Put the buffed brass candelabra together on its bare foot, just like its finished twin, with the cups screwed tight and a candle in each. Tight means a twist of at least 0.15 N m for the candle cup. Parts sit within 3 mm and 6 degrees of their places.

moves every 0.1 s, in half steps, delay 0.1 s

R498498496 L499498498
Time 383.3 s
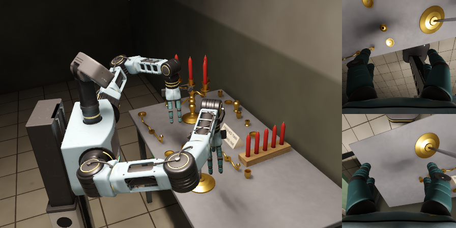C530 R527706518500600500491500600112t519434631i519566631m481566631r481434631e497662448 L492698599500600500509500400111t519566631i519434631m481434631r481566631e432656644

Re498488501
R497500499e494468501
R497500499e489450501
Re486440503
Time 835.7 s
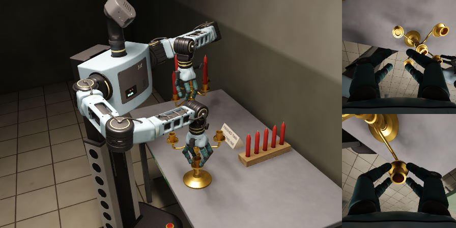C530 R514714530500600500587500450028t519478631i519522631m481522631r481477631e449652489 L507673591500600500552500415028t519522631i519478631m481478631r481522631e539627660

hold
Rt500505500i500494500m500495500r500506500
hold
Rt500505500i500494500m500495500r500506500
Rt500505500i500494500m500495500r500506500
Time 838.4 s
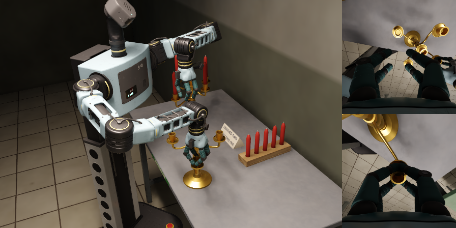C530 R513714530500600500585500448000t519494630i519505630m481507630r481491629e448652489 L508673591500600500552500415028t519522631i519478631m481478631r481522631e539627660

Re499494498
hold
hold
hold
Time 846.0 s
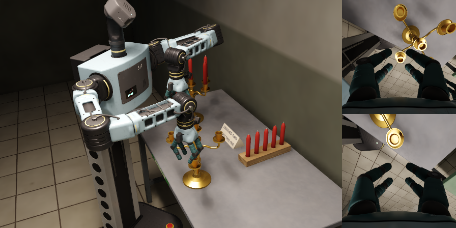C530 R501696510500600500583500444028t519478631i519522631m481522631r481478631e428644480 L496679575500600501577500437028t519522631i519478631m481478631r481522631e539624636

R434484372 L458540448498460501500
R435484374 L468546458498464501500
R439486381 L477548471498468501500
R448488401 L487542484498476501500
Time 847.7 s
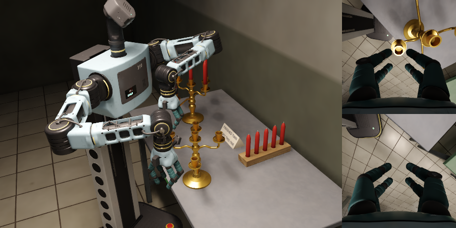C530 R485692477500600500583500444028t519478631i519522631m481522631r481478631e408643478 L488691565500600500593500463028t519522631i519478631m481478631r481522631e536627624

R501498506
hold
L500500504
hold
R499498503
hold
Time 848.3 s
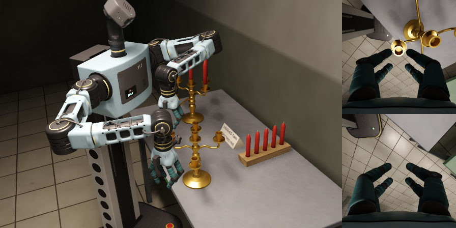C530 R485692477500600500583500444028t519478631i519522631m481522631r481478631e409643478 L489691566500600500593500463028t519522631i519478631m481478631r481522631e537627624

L499502503
L499518503e499500498
L497536504
L498558505
L497568504
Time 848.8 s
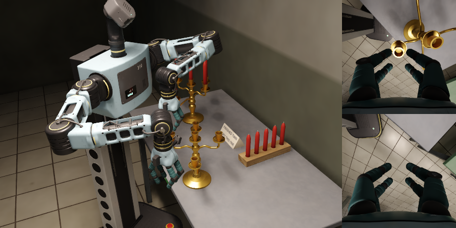C530 R485692477500600500583500444028t519478631i519522631m481522631r481478631e409644478 L488695566500600500593500463028t519522631i519478631m481478631r481522631e536628624

L498568505501500502500
L497558504
L497538504
L499520503
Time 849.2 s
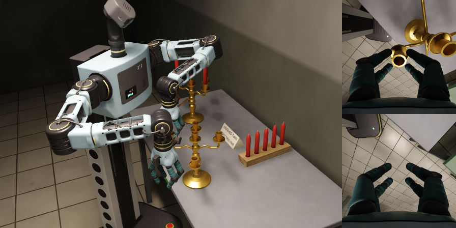C530 R485692477500600500583500444028t519478631i519522631m481522631r481478631e409644478 L488705566499600501593501463028t519522631i519478631m481478631r481522631e537633622

R499498503
hold
hold
Lt500495500i500505500m500505500r500495500
hold
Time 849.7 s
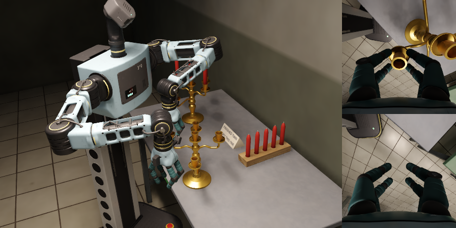C530 R485692477500600500583500444028t519478631i519522631m481522631r481478631e409644478 L488706566499600500593501463028t519522631i519478631m481478631r481522631e537633622

Lt500495500i500505500m500505500r500495500
Lt500495500i500505500m500505500r500495500
Lt500495500i500505500m500505500r500495500
Lt500494500i500505500m500505500r500495500
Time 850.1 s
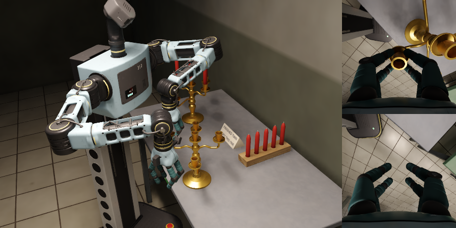C530 R485692477500600500583500444028t519478631i519522631m481522631r481478631e409644478 L488706566499600500593501463014t519515631i519484631m481484631r481515631e537633622

Lt500494500i500505500m500505500r500495500
Lt500494500i500505500m500505500r500495500
Lt500494500i500505500m500505500r500495500
Lt500500499i500505500m500500499r500494500
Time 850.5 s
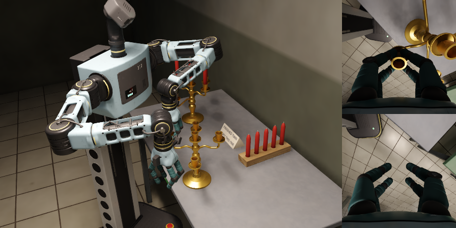C530 R485692477500600500583501444028t519478631i519522631m481522631r481478631e409644478 L488706566499600500593501463002t519508632i519490631m481489632r481511632e537633622

Lt500501499i500506499m500500499r500494499
Lt500494498i500505498m500508497r500494497
Lt500487495i500513493m500517493r500486492
Lt500483492i500521488m500524488r500477487
Lt499484491i500523486m500524487r500476486
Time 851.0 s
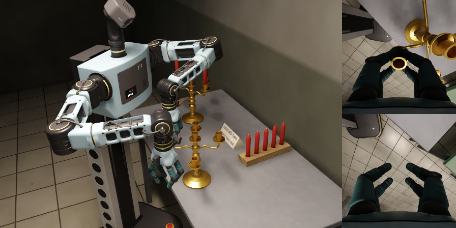C530 R485692477500600500583501444028t519478631i519522631m481522631r481478631e409644478 L488706566499600500593501463000t519505630i519493631m481492631r481508631e537633622

Lt499488494i500519490m500519490r500481490
Lt499491496i500515492m500515493r500485492
hold
Lm500515492
Lt499490495
hold
L500498500499496498500
L501498497499492498500
L501498493500488500500
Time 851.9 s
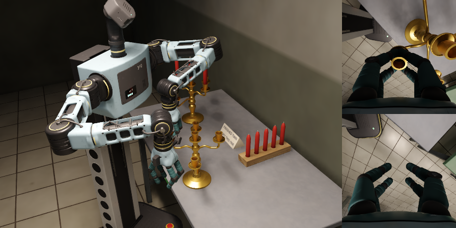C530 R485692477500600500583500444028t519478631i519522631m481522631r481478631e409644478 L488706565500600500593500464000t520504630i519493631m481493630r481507630e537633622

L500498491500486500500
L500498488498486501500t499489495i500518491m500518491r500483491
L499498487498486501500t499487493i500520489m500520489r500481489
L499498487500486500500t499486492i500522487m500522487r500479488
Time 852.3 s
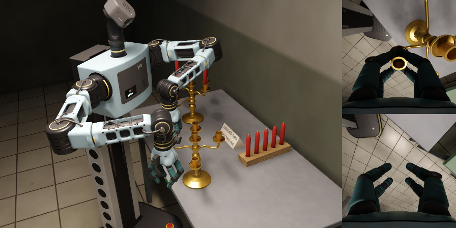C530 R485692478500600500583500444028t519478631i519522631m481522631r481478631e409644478 L488706564499600500596501471000t520504630i519493631m481493630r481506630e536634621

L502498487500486500500
L502498487499486498500
L502498487497486499500
L503498489499486498500
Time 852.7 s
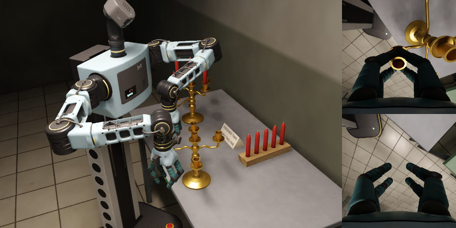C530 R485692477500600500583500444028t519478631i519522631m481522631r481478631e409644478 L488706562500600501598501478000t520503630i519492631m481493630r481505630e536634619

L503496489500488500500
L505496493500490500500
hold
L503498501
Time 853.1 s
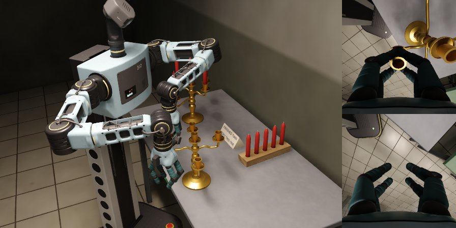C530 R485692477500600500583500444028t519478631i519522631m481522631r481478631e409644478 L488706561499600501599501483000t520503629i519492631m481493630r481505630e535634618

hold
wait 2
L503498505499504498500t499487493m500521488
L503498510497508499500t499494497i500514492m500513493r500489493
L502496512497512499500t499508500i500498498m500497498r500504499
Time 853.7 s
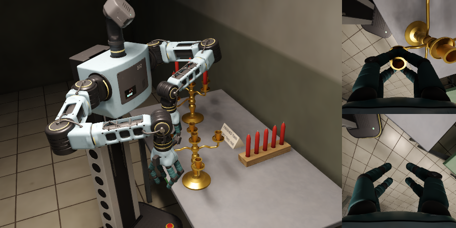C530 R485692477500600500583500444028t519478631i519522631m481522631r481478631e409644478 L488706561500600501599501483000t520503629i519492631m481493630r481505630e536634619

L501498515500514500500t499518501i500487500m500486500r500516501
Lt499518502i500485501m500484502r500517502
Lt499513501i500486501m500486501r500516501
Lt499504501i500494501m500490501r500507501
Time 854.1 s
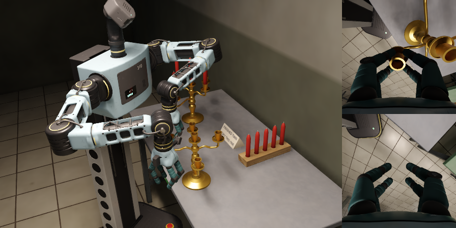C530 R485692477499600500583501444028t519478631i519522631m481522631r481478631e409644478 L489706562500600500597500477023t519520631i519481631m481480631r481519631e536634620

Lt500501500i500499500m500496500r500502500
Lm500501500r500499500
Lm500503500
Lm500503500
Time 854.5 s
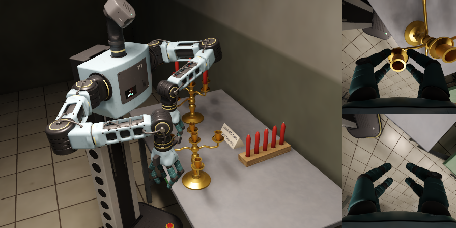C530 R485692477500600500583500444028t519478631i519522631m481522631r481478631e409644478 L488706562500600501597500477029t519522631i519477631m481475631r481523631e536634620

hold
L500496504t500503500i500498500m500498500r500503500
L499480503e499484503
L500462504i500498500r500502500
L505440509
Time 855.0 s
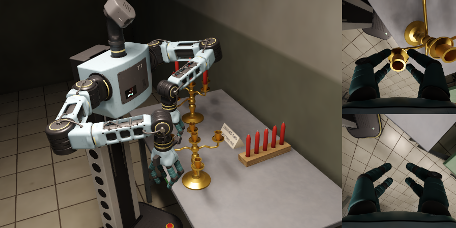C530 R485692477500600500583500444028t519478631i519522631m481522631r481478631e409643478 L488705562500600500597500477033t519525631i519476631m481476631r481525631e536632620

L515428519500502500500
L534432541500504500500
L556446565500506500500
L577468586500506500500
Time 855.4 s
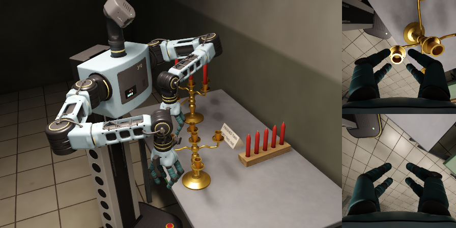C530 R485692477500600500583500444028t519478631i519522631m481522631r481478631e409643478 L491695565500600500597500476034t519525631i519475631m481475631r481525631e538628628

L590486601500508500500e523502642
L598502608500508500500e513510653
Re499496498 L603512608502508499500
L610520600502508499500
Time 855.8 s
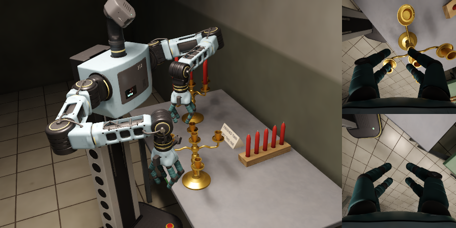C530 R485692477500600500583501444028t519478631i519522631m481522631r481478631e409644478 L505692580499600499596500472034t519525631i519475631m481475631r481525631e541629650

L617526588502508499500
L626532572502508499500
L632536557502508499500
L638540536502508499500
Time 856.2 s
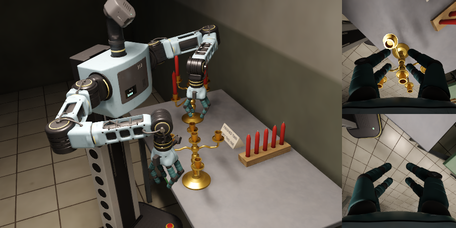C530 R485692478500600500583500444028t519478631i519522631m481522631r481478631e409643478 L523696592499600499595501468034t519525631i519475631m481475631r481525631e538634669

L640542519501508497500
L641544500501508497500
L640546485501510497500
L639550474501510497500e518512445
